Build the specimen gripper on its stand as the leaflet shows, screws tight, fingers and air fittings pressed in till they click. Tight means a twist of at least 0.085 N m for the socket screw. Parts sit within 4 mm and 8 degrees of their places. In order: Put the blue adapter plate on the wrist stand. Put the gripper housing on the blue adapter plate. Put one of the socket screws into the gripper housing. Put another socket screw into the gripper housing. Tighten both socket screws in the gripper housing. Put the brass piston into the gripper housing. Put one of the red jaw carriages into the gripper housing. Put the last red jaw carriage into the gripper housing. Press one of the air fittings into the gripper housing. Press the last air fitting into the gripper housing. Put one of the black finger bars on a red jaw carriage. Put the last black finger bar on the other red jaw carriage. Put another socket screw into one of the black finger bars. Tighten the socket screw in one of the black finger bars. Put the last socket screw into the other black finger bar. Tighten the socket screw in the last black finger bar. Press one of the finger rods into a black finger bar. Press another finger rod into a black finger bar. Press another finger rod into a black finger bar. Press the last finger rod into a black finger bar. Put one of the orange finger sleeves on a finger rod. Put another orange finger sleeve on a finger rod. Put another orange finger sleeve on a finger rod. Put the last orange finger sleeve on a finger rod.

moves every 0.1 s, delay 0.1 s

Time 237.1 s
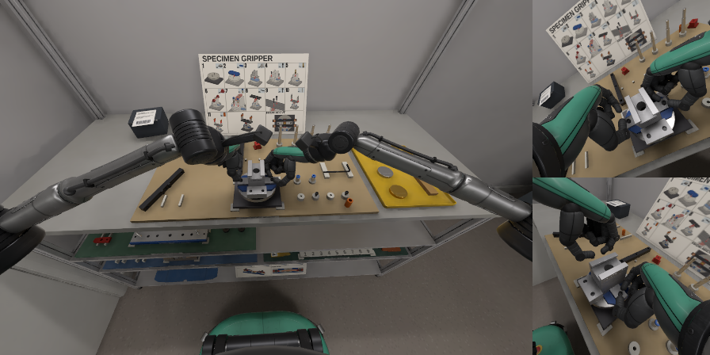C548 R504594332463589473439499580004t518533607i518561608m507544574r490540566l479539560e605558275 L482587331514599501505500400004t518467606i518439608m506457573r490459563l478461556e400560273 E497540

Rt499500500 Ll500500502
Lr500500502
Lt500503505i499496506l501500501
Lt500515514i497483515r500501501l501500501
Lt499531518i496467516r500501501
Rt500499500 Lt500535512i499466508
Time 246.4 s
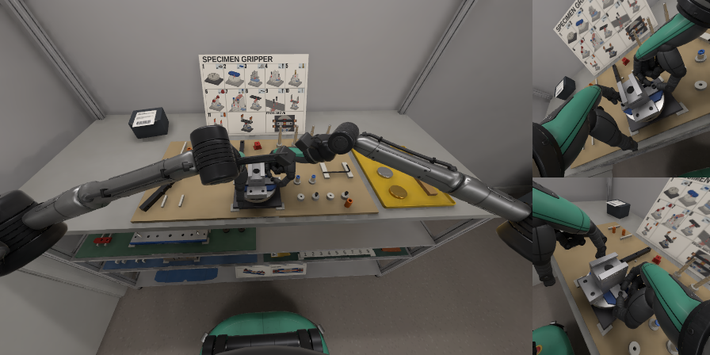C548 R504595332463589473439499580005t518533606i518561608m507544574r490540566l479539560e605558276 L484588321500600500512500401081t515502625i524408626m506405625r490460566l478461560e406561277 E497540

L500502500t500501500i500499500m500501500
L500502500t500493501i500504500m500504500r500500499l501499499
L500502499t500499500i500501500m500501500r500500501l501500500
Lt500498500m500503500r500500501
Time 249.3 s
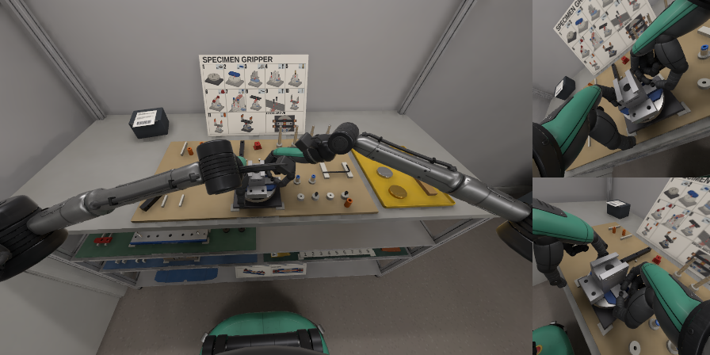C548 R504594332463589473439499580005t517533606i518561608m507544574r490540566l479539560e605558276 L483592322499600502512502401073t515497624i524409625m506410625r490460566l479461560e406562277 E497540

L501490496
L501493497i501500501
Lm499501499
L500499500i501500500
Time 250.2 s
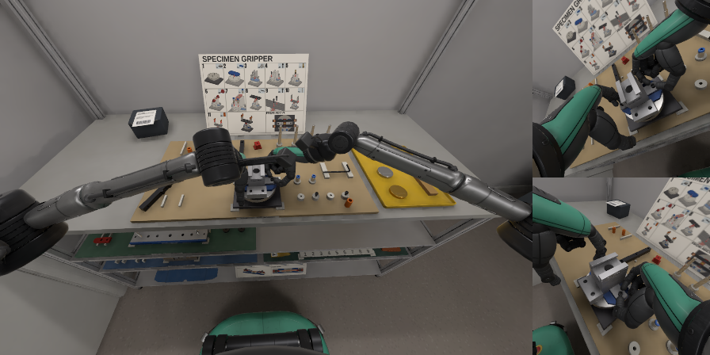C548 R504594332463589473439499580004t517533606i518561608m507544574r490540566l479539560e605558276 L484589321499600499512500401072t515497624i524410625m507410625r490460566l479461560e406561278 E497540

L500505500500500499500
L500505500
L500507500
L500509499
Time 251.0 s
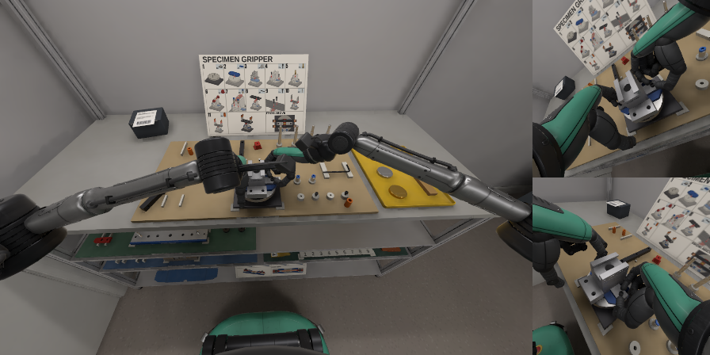C548 R504594332463589473439499580004t517533606i518561608m507544574r490540566l479539560e605558276 L484591321500600502512502401072t515497624i524410625m506411623r490460566l479461560e405562277 E497540

L500517499
L500500501499500500500m500497504
Lm500497505
Lm500497503
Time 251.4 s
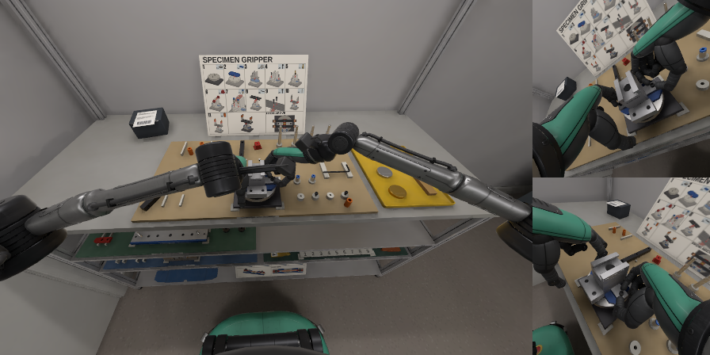C548 R504594332463589473439499580004t517533606i518561608m507544574r490540566l479539560e605558276 L484591321499600505512505401072t515497624i524410625m506410625r490460566l479461560e405563277 E497540

Lm500499500
hold
hold
R503490501 L499501501m500499500
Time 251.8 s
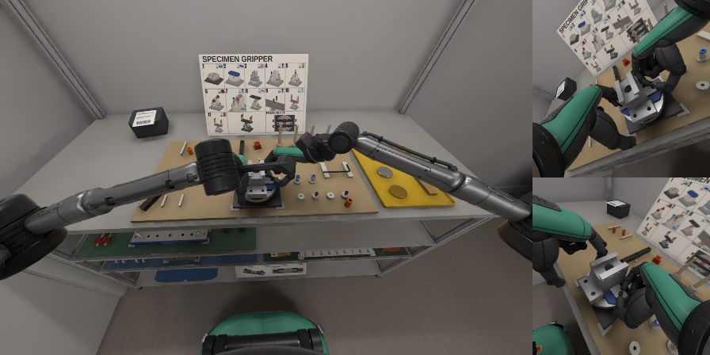C548 R504594332463589473439499580004t517533606i518561608m507544574r490540566l479539560e605558276 L484591322500600504512504401073t515497624i524410625m506409626r490460566l479461560e406563277 E497540

R509479501 L499499501
R523472501500501499500 L500497501m500499500
R537471502501503498500 L500494501499499500500t500496500i500503500m500502499
R546475502503507495500 L500495503500498499500t500491500i500508500m500508499
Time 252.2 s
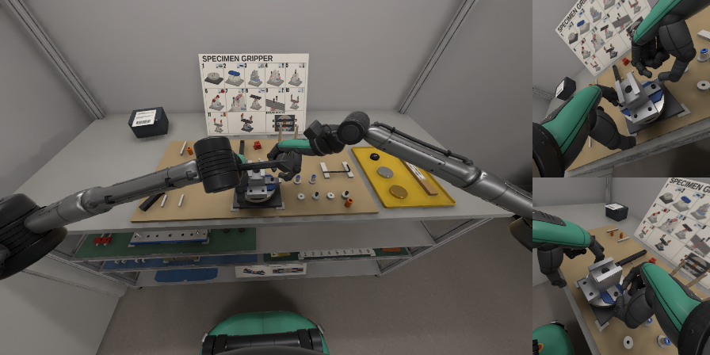C548 R509587332464589473440499580005t517533607i518561608m507544574r490540566l479539560e609555274 L484590322500600503512503401073t515497624i524410625m506409626r490460566l479461560e406562277 E497540

R546481501504510493500 L499497505500496499500t500487500i500512500m500512500
R537487501504509494500 L498499507499495499500t500488500i500512500m500512500
R526491502503506496500 L498499509499495498500t500490500i500512500m500512500
R513496501501503498500 L498500509499495498500t500491500i500512500m500512500
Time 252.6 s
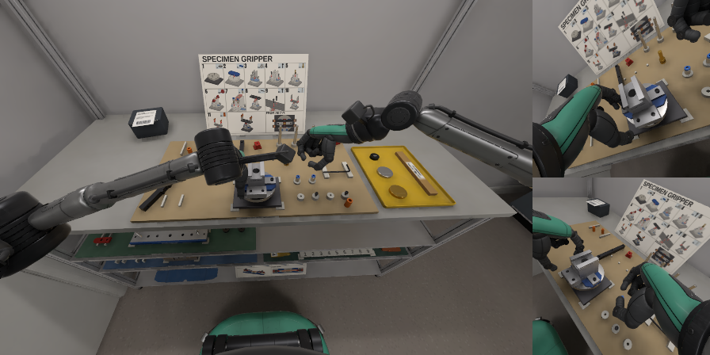C548 R528579333468593483450499587005t517533607i518561608m507544574r490540566l479539560e618547264 L483589324501600502518502402049t515485624i524422625m506420626r490460566l479461560e407562278 E497540

L498500509499494499500t500491500i500512500m500512500
L499500509499494499500t500491500i500505500m500505500
L499499509499495498500t500497500i500504500m500506500
L499499507499496498500t500497500
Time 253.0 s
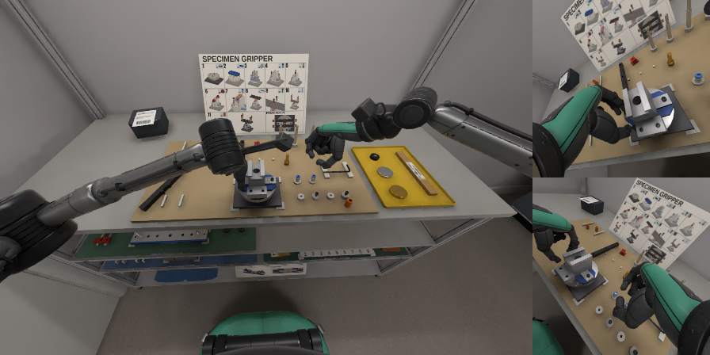C548 R531578333469594485453499588005t517533607i518561608m507544574r490540566l479539560e619546262 L483589328503600501526500403025t515474624i524435625m506434626r490460566l479461560e409562279 E497540

L498500506499496499500t500498499m500502499
L499501504500497500500t501487497i499507498m500505498r500500498l500500498
L499501503500498500500t500499500i500501500m500501500r499500500l501500500
L500502502t500494499i500504499m500504499r500500499l500500499
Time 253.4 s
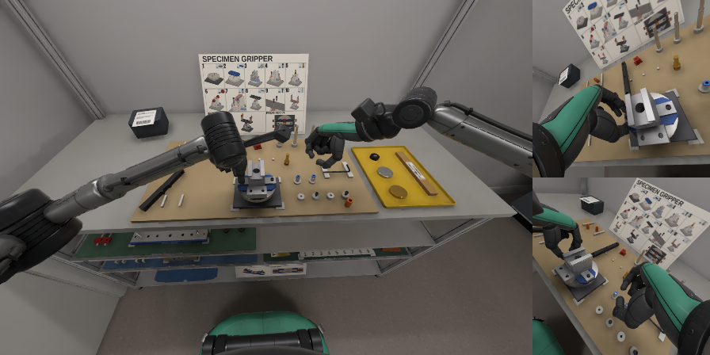C548 R531578333469594485453499588005t517533607i518561608m507544574r490540566l479539560e619546262 L482589330505600500531498405016t516468623i523438625m506438625r490460565l479461559e410563279 E497540

L500503501t499504502i501497501m500498501r500500501l500500501
hold
hold
Lt500501500i500499500
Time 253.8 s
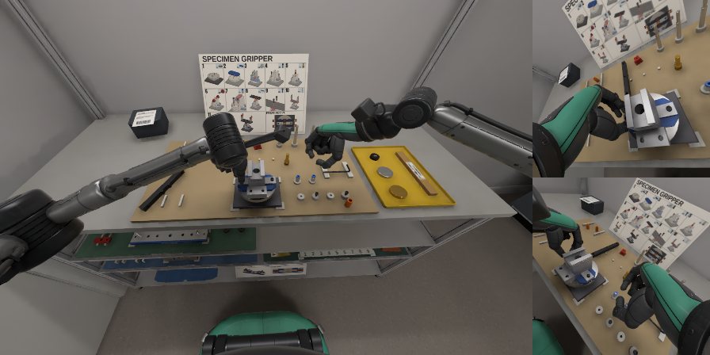C548 R531578333469594485453499588005t517533607i518561608m507544574r490540566l479539560e619546262 L482590331505600499532498405015t515468624i524438625m506438625r490460566l478461559e410563279 E497540

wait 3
R500499499
R500499498
R500499498
hold
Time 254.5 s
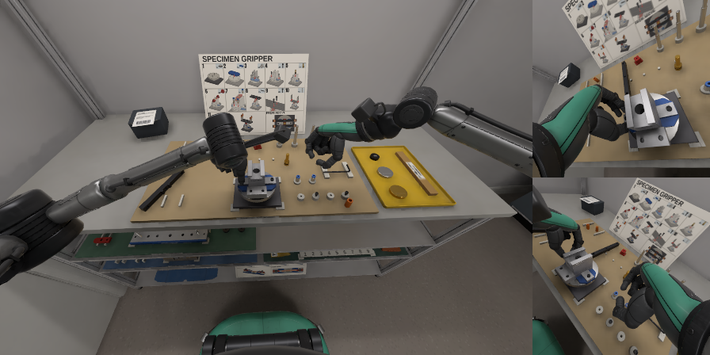C548 R531578333469594484453499588005t517533607i518561608m507544574r490540566l479539560e619546262 L482590331505600499532498405017t515469624i524438625m506438625r490460566l478461560e410563279 E497540

hold
L500500500
L501502499503499501500
L502503498505499503500
L501503498504500502500
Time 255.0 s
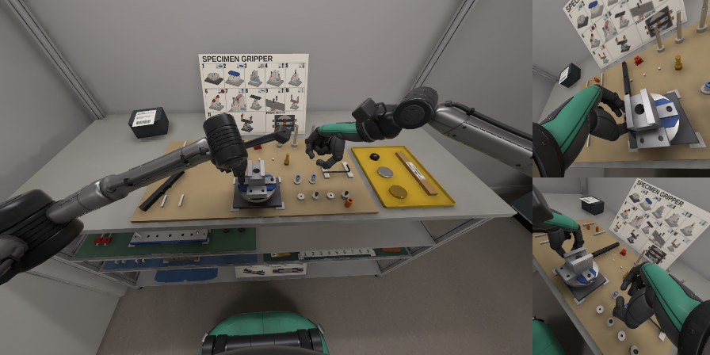C548 R531578333469594484453499588005t517533607i518561608m507544574r490540566l479539560e619546262 L482590331504600501532500405017t515469624i524438625m506438625r490460566l478461560e410563279 E497540

L500503500502500501500
hold
L500501500
hold
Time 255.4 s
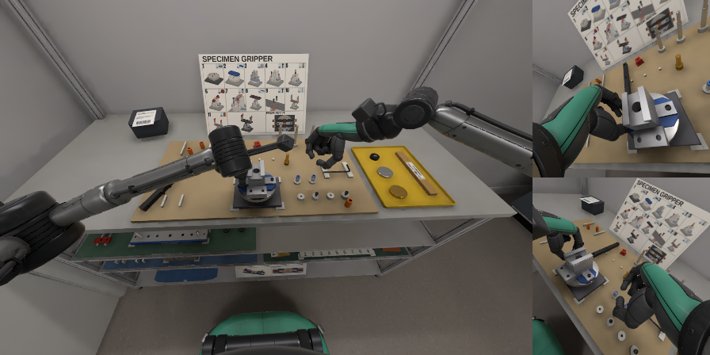C548 R531578333469594484453499588005t517533607i518561608m507544574r490540566l479539560e619546262 L482592331502600505532504406017t515469624i524438625m506438625r490460566l478461560e410564279 E497540

Lt500495500i500505500m500505500
hold
L500500500t500495500i500505500m500505500
Lt500495500i500505500m500505500
Lt500495500i500505500m500505500
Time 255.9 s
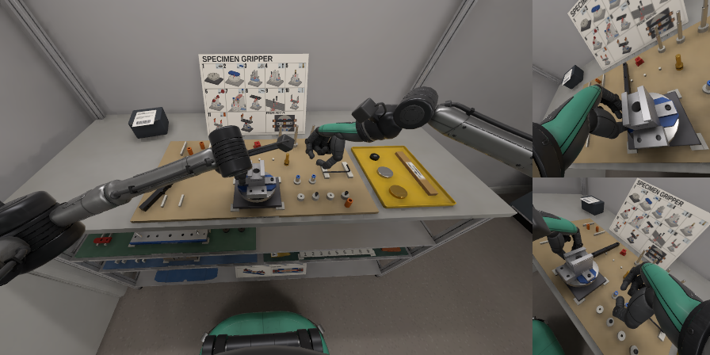C548 R531578333469594484453499588005t517533607i518561608m507544574r490540566l479539560e619546262 L482592331502600505532504406007t515464624i524442625m506442625r490460566l478461560e410564279 E497540

Lt500495500i500506500m500505500
Lt501493497i499504498m500503498
Lt501493497m500503498r500500499l501500499
Lt501489496i498505498m500506497r500500498l501500498
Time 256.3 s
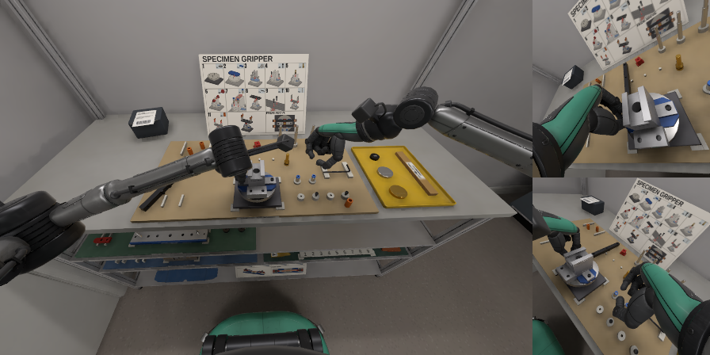C548 R531578333469594485453499588005t517533607i518561608m507544574r490540566l479539560e619546262 L482592331502600505532504406000t515461625i524448626m506446626r490460566l478461560e410564279 E497540

Lt501488497
Lt501486496i499506498m499507497r500499498l500500498
Lt501485495i499506498m499508497r500499498
L500501500
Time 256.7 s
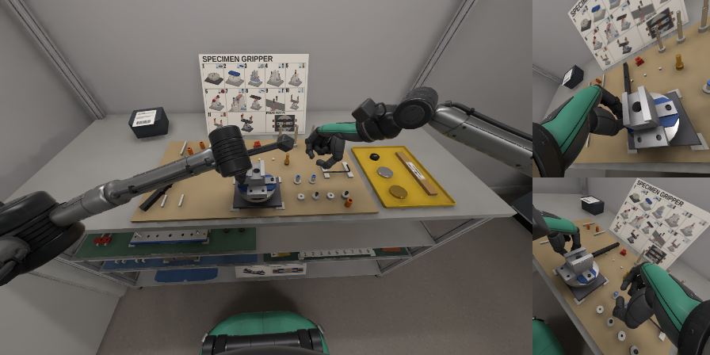C548 R531578333469594485453499588005t517533607i518561608m507544574r490540566l479539560e620546262 L482592331502600505532504405000t515461625i523449625m507446626r490460564l479461557e410564279 E497540

Lt501491497i499503499m500504498l500499499
Lt501492497
Lt501490497i498505499m500502499
Lt501489496i498505498m500503499
Lt501488496i498506498r500500499
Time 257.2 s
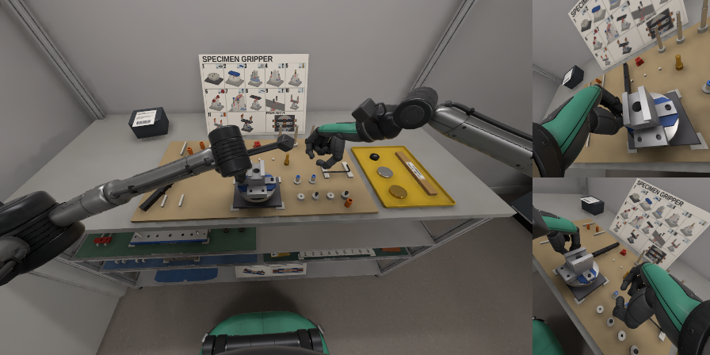C548 R531578333469594485453499588005t517533607i518561608m507544574r490540566l479539560e619546262 L482591331502600505532504405000t515456624i524449625m506451624r490459562l478460556e410564279 E497540

Lt502487495i498507497m500505498
Lt502486494
Lt501484494i498508497m499506497
Lt501483493l500500499
Lt502482492i498509496m499506496r500500499
hold
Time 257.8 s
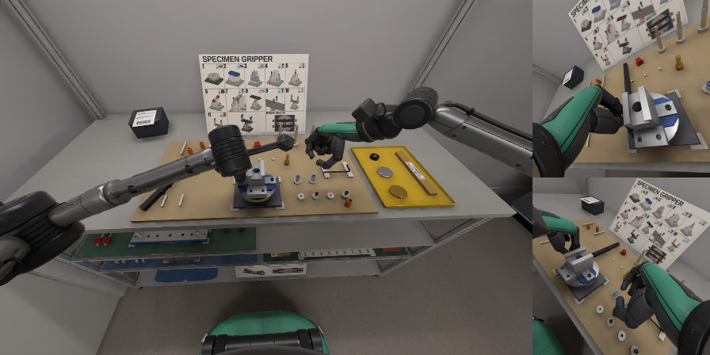C548 R531577333469594485453499588005t517533607i518561608m507544574r490540566l479539560e619546262 L482591331502600505532504405000t515456624i523450625m506452624r490459561l478460556e410564279 E497540

Lt502481492i497510496m500507496
L500500501500501500500t502480491m500508496
L500495501501502500500t502479490i497511495r500499499l501500499e496495500
L500491501503506499500t502482492i497511495m499507496e491493498
L498489501506511498500t501484493i497510496m498506497
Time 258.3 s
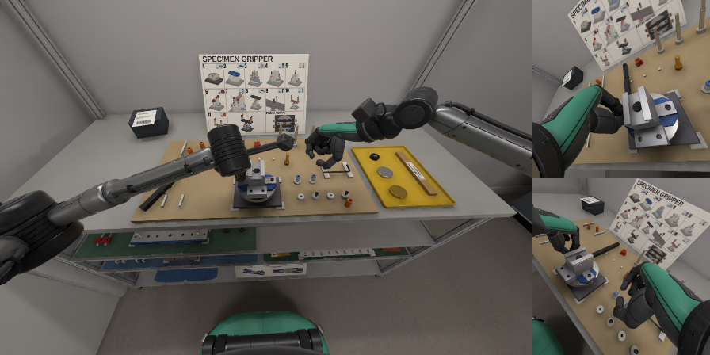C548 R531578333469594485453499588005t517533607i518561608m507544574r490540566l479539560e620546262 L482591331502600505531504405000t516455624i524449626m507452624r490459560l478460555e410563279 E497540

L498491500507512498500t501482492
L498492500506510498500t501479491i496512495m498508496
L499495500503506499500t502479490m499508495
L500498500501503500500t503478489i497513494m500509495
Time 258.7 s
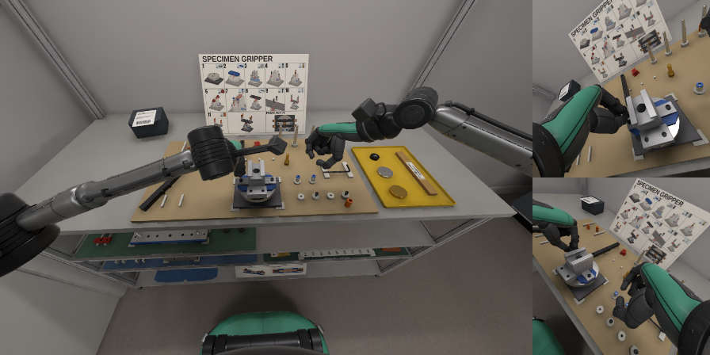C548 R531577333469594485453499588005t517533607i518561608m507544574r490540566l479539560e620546262 L482587331506599514516512402000t516454623i524449626m505453624r490458560l479460554e403561276 E497540

Lt503476488i497515493m501509494
L500500500t503480490i497513494m500507495r499499498l500499498
Lt501488494i496507497m501503498r499499497
Lt500503501i498500500m501497503l500499498
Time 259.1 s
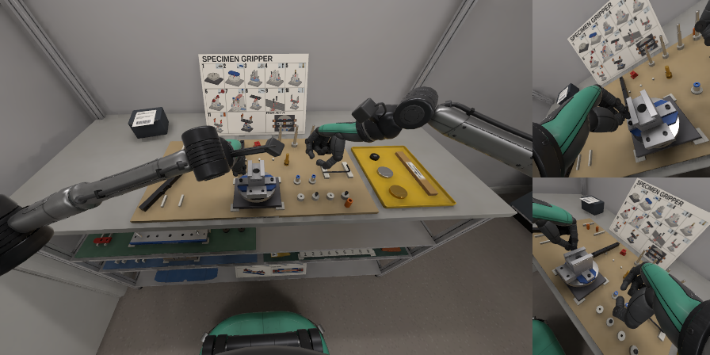C548 R531578333469594484453499588005t517533607i518561608m507544574r490540566l479539560e619545262 L482586331507599514513513402000t515444619i525454623m504458620r490458559l479459554e402561275 E497540

Lt500511504i499497501m502493504r500499498l500499498
L499500500t498510504i500498501m501493504l500500499
Lr500500501l500501501
L500500500t497510503i501499501r500501502l501501502
